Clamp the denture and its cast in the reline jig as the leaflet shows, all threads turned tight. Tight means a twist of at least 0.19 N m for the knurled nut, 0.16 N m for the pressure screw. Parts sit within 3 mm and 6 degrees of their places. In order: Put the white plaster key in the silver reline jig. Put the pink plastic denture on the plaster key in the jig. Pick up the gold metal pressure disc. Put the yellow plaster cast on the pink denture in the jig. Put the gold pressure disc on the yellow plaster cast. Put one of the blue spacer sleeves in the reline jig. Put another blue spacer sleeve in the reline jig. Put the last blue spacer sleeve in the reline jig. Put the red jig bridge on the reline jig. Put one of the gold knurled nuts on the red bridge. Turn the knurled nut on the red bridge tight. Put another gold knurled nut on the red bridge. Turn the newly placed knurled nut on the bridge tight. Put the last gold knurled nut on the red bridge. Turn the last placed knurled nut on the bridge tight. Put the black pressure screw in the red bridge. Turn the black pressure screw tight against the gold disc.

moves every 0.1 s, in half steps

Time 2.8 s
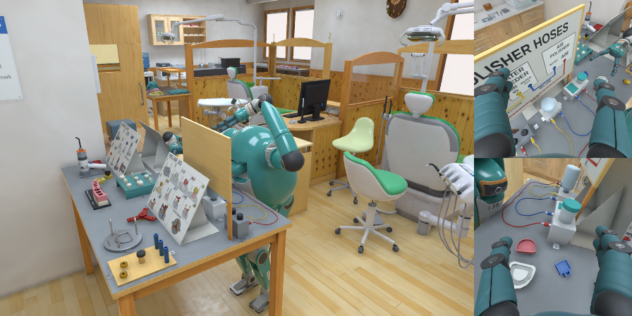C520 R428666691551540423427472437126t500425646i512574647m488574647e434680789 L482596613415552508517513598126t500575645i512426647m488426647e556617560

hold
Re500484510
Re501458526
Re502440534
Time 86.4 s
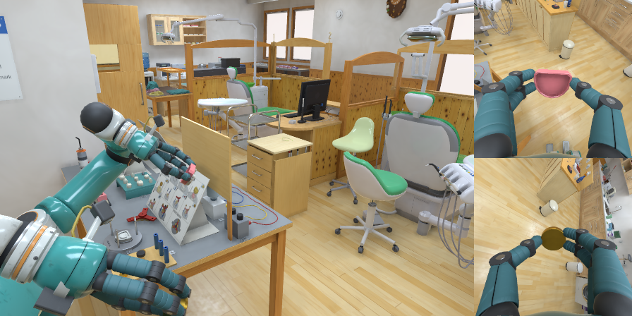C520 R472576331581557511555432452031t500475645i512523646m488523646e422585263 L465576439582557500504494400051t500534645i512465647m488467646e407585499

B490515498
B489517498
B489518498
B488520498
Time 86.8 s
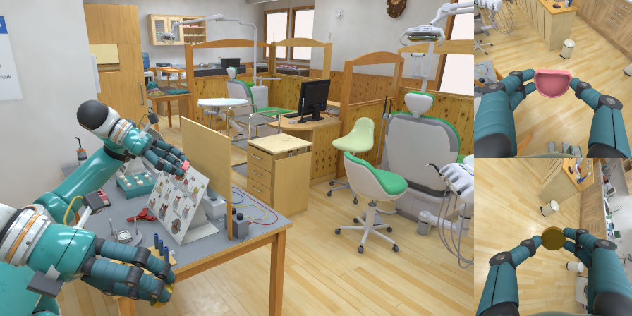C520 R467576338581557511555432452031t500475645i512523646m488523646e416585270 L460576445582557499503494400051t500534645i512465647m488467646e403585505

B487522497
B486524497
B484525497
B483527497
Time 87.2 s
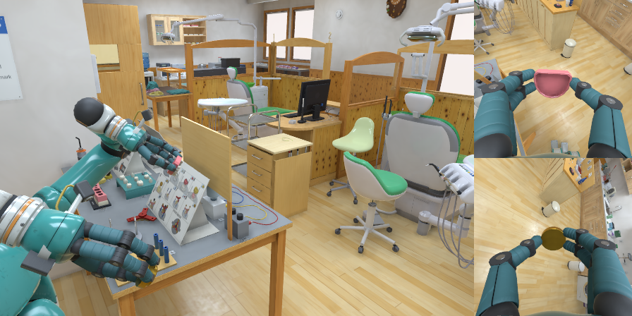C520 R459576347581558510554432451031t500475645i512523646m488523646e408585279 L454576455582558499502494400051t500534645i512465647m488467646e397585515

B483528497
B482529497
Ri500493499m500491497 B481530496
B481532496
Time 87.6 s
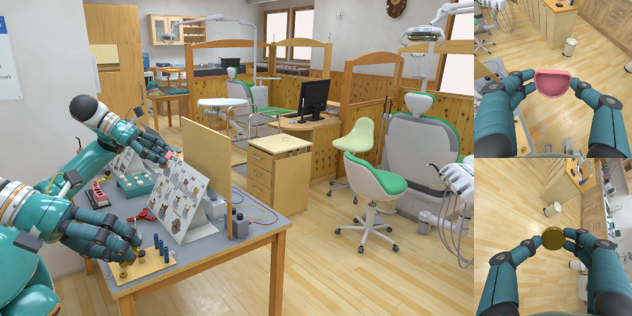C520 R452576357581558509554432451031t500475645i512523646m488523646e399585291 L447576464582558498501494400051t500534645i512465647m488467646e390585526

B480533496
B479534496
B479535496
B478536496
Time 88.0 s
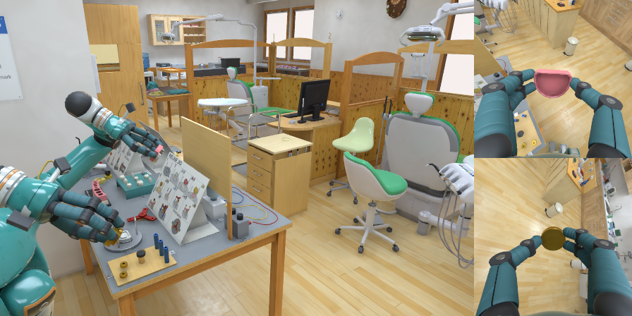C520 R440576372581557508553432450031t500475645i512523647m488523646e388585305 L436576479582557497500494400051t500534645i512465647m488467646e382585540

B477537496
B477538496
B477539496
B476539495
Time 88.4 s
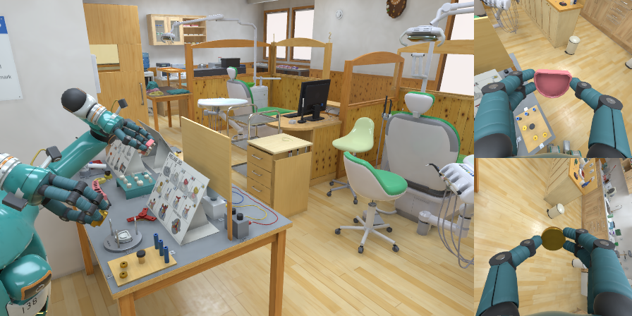C520 R429576387582557507553432449031t500475645i512523647m488523646e376585320 L427576494582557496499494400051t500534645i512465647m488467646e373585556

B476539495
B475540495
B475541496
B475541496
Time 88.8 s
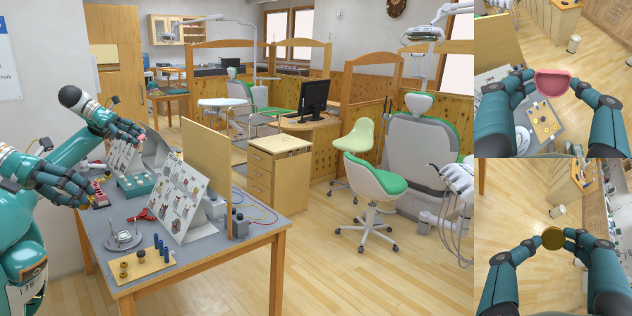C520 R417576403582557506552432448031t500475645i512523647m488523646e363585337 L416576510582557495497494400051t500534645i512465647m488467646e363585572

B475541495
B475541495
B475541495
B475541495
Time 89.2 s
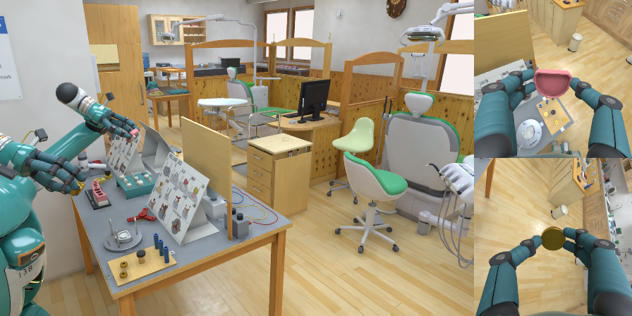C520 R405576419582557505551432448031t500475645i512523647m488523646e350585354 L406576526582557493496494400051t500534645i512465647m488467646e354585589

B475541495
B475541496
B476540496
B476540495
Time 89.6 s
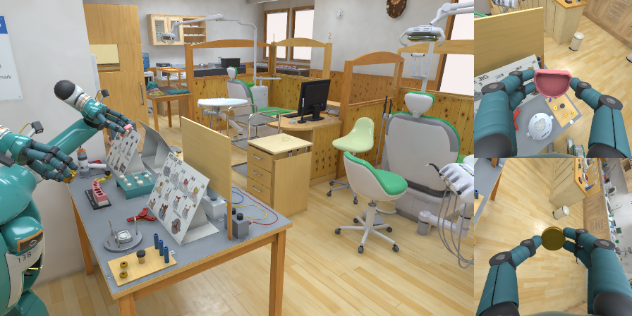C520 R395576433582557504550432447031t500475645i512523647m488523646e338585371 L398576541582557492495494400051t500534645i512465647m488467646e345585606

B476539495
B476539496
B477538496
B477537495
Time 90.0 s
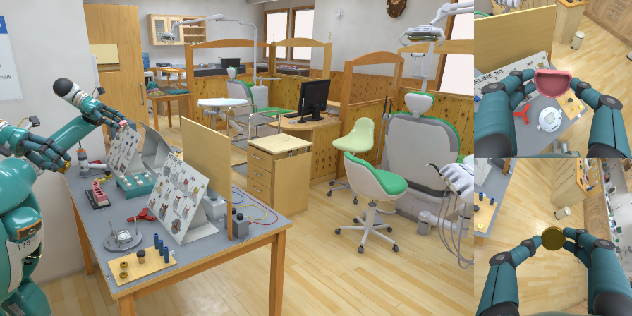C520 R384576449582557503550432446031t500475645i512523647m488523646e327585387 L388576557581557491493494400051t500534645i512465647m488467646e337585623

B477537495
B478536496
B479535497
B480533496
